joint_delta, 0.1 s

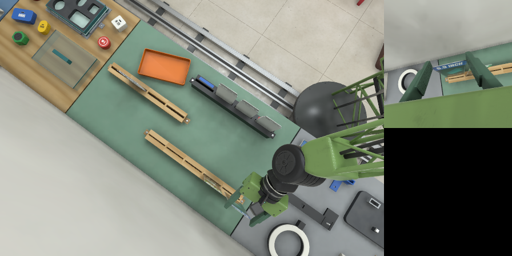R joints -20 36 114 121 25 35, 844 373 1058, 48 56 -68, 76 -65 0, 77. Torso joints 692. Base. Camera 970 200 1722, -1 -13 -99, -100 9 0

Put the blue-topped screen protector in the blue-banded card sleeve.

R509465468352478654495 B500500500
